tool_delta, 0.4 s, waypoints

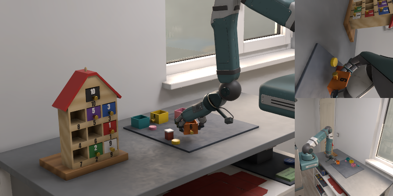R 142 575 1695, -7 77 64, -99 0 -10, 47, tips 15 14 124, 21 76 125, 4 76 125. Base. Camera 638, -1 26 97, 100 3 0

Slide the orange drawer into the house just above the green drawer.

R550618400477499472486t501514498i500491498m500494498 B500500500
